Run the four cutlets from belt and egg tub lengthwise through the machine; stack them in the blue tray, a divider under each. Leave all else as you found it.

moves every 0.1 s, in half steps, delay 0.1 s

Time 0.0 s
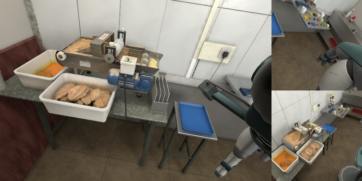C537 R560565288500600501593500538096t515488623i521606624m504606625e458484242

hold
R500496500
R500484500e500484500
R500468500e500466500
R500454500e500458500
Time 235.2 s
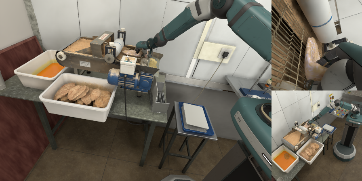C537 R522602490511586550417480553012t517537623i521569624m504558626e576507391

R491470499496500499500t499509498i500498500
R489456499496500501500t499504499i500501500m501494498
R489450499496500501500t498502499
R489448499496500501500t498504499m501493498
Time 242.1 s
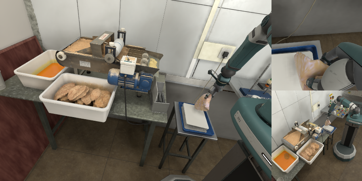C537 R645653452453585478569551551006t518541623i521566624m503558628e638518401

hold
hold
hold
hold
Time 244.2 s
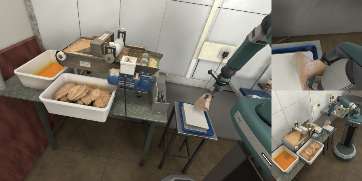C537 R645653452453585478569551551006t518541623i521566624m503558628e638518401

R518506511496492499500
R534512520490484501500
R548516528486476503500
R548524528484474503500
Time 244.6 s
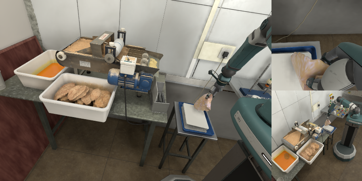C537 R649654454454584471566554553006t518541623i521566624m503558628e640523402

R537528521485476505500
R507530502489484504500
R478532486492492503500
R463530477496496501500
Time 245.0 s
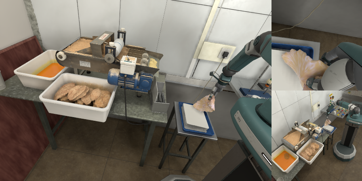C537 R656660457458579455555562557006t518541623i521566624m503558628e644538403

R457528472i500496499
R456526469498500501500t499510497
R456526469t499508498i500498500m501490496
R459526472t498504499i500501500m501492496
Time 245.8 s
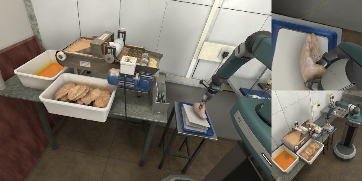C537 R638672445458577452553564556009t517538624i521567624m503558628e636539405

R472518480
R475514483
R481512487
R489508491
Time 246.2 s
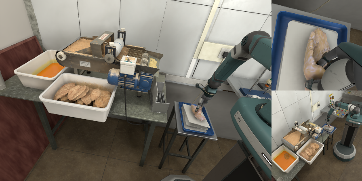C537 R632676441459577452553563556010t517537624i521567624m503557628e632540406

hold
hold
hold
R499498498
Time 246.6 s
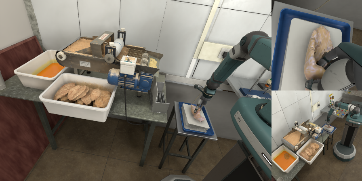C537 R631677440459577452553563556010t517537625i521567624m503557628e631540406

R497498497500500500500t498499500i500504502m501499499
R495500497t498481502i501516502m501513500
R494500496t498466500i501524501m501531499
R494500494t498467498i500523499m501533497
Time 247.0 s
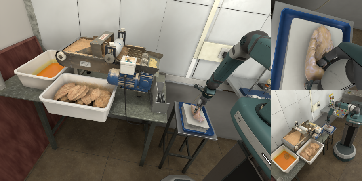C537 R630677440459578452554563556022t517531626i521573626m504562628e631539406

R494498494t499474496i500517498m501528496
R494498494t499487498m500515497
R492498496t500498500i500501500m500503499
R492500496t500503501m500498501
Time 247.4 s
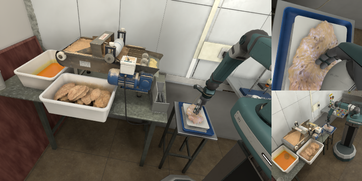C537 R629677438459577452553563556086t515496623i521597625m505597624e630539407

R492500494i500497501m500497501
R494498494
R494496494t500501500m500498500
R492494496498500501500m500499500
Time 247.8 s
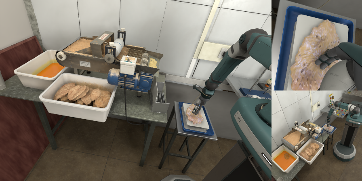C537 R627677437459577452554563556082t515499624i521595625m504595625e629538407

R492494496
R492492494
R492490494
R492488494
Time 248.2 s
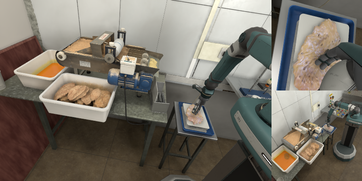C537 R625675436459577451554564555080t515499624i521594626m504594625e628536407

R492486494
R494486496502500499500
R497484497
R496472495504502499500
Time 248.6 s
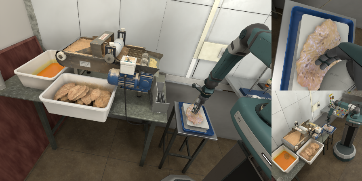C537 R624673435459577452554563556080t515499624i521594626m504594625e627533407

R496458495506502498500
R496438495508500499500
R496424493512494498500
R496426489514474497500
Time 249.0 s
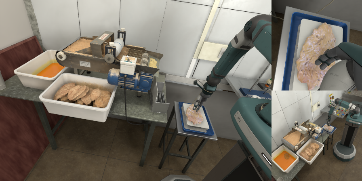C537 R623664434459580456555560558080t515499624i521594626m504594625e627523405

R499438484511452496500
R501450483511442494500
R501458483510440492500
R501462483509440490500
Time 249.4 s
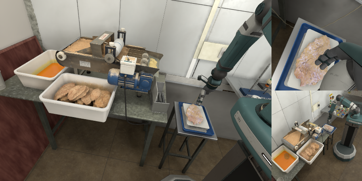C537 R623650431475585454536552578080t515499624i521594626m504594625e625508400

R501464483509440490500
R501464483509440489500
R500462481509440489500
R500464481508440487500
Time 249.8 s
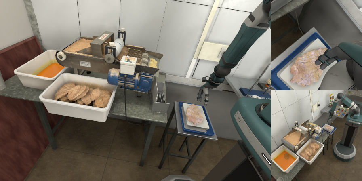C537 R625642428503590456500544590080t515499624i521594626m504594625e623499396

R500466481508442487500
R501470483508450487500
R501474485507458489500
R500482487504470492500
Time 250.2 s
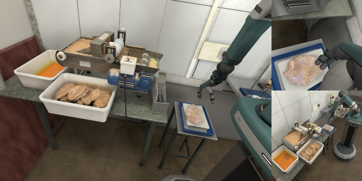C537 R626634424528591469467540586080t515499624i521594626m504594625e621491391

R500490494503482495500
R501496497
hold
hold
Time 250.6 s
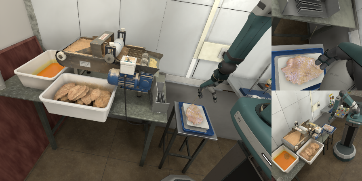C537 R626632423537590476456539581080t515499624i521594626m504594625e620488389

hold
R496490499
R490476497501502502500
R481454494501504502500
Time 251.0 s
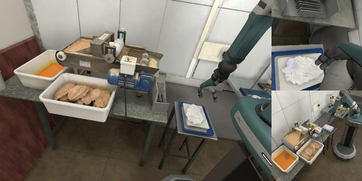C537 R625630423536590476456539581080t515499624i521594626m504594625e620487388

R472432493501506504500
R461410492502508506500
R454396490500510506500
R449386494501510508500
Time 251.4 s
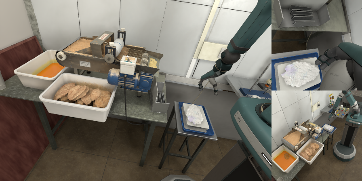C537 R619614421532592476459537583080t515499624i521594626m504594625e617477378

R449384500501508508500
R448386509500508506500
R444388517500508506500
R443390526500508506500
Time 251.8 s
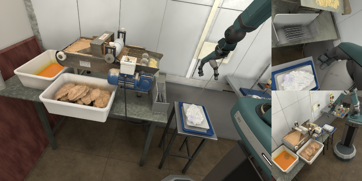C537 R608589422526593475462534586080t515499624i521594626m504594625e613464357

R443394532500506506500
R443396543500506506500
R445404548497506505500
R451420548497504505500
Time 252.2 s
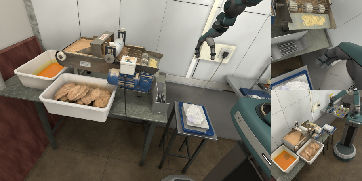C537 R595566429520594474465532588080t515499624i521594626m504594625e611460345

R461436541499504504500
R472456529
R483474518
R492490509
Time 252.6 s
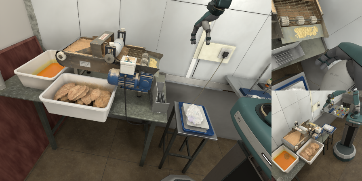C537 R588554437517595473466532589080t515499624i521594626m504594625e609460347

hold
hold
hold
B501500500
B506500500
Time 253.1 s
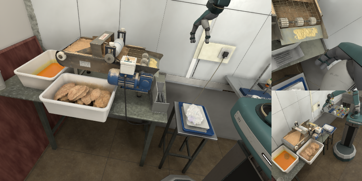C537 R587553438517595473466532589080t515499624i521594626m504594625e609461348

B513500500
R496500499 B520500500
B526500500
B531500501
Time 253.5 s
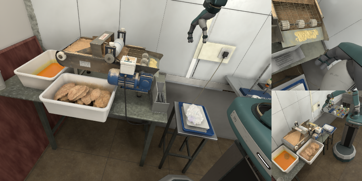C537 R583553438517595473466532589080t515499624i521594626m504594625e604461348

B537500501
B543500501
B549500501
B554500501
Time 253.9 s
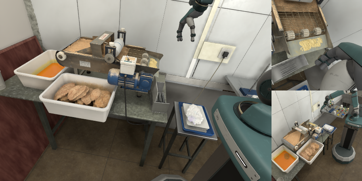C537 R567553438517595473466531589080t515499624i521594626m504594625e588461348

B558500501
B561500501
B564500501
B568500501
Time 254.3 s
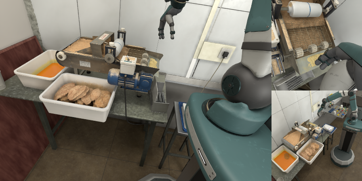C537 R541553438517595473466532589080t515499624i521594626m504594625e563461348

B570500501
B572500501
B572500501
B572500501
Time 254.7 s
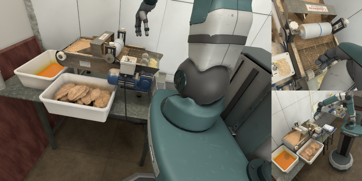C537 R511553438517595473466532588080t515499624i521594626m504594625e533461348

B572500501
B572500501
B571500501
B569500501
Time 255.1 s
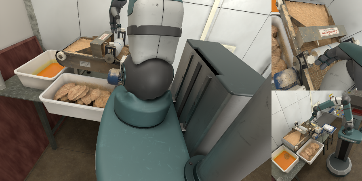C537 R479553438517595473465532588080t515499624i521594626m504594625e501461348

B565500501
B563500501
B558500501
B555500501
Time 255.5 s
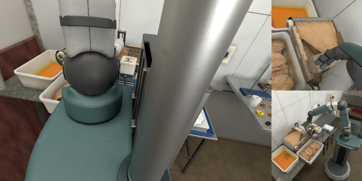C537 R449553438517595473465532588080t515499624i521594626m504594625e472461348

B550500500
B545500500
B539500500
B534500501
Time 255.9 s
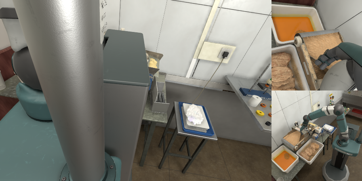C537 R427553437517595473465532588080t515499624i521594626m504594625e450461348

B528500501
B521500500
B514500500
B508500500
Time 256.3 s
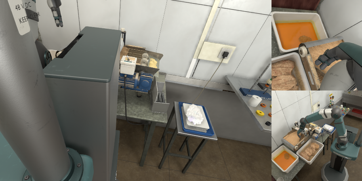C537 R414553437518595473465532588080t515499624i521594626m504594625e437461347

B504500498
B506500490
B514500479
R498500501500502500500 B522499467
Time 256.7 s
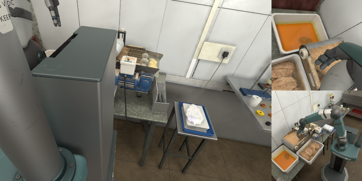C537 R413553438517595473466532588080t515499624i521594626m504594625e435461348

B530499457
B537498448
B542498441
B547497433
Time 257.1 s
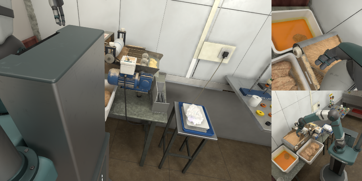C537 R415553443513595471478531592080t515499624i521594626m504594625e426461351

B550497429
R501500502 B553496425
R503500501 B554496423
B554496422
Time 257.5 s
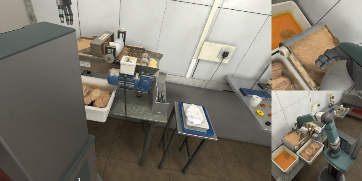C537 R420553451507595469498531595080t515499624i521594626m504594625e411461359

B553496424
B552496427
B548496433
B543497439
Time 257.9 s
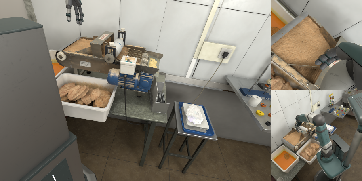C537 R428553458499595468520532593080t515499624i521594626m504594625e397461371

B537498448
B532498457
R500500500 B525498465
B517499477
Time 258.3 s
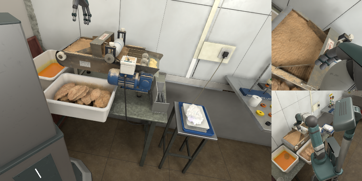C537 R434553462494595469535532588080t515499624i521594626m504594625e389461381

B509499488
hold
R501500497
hold
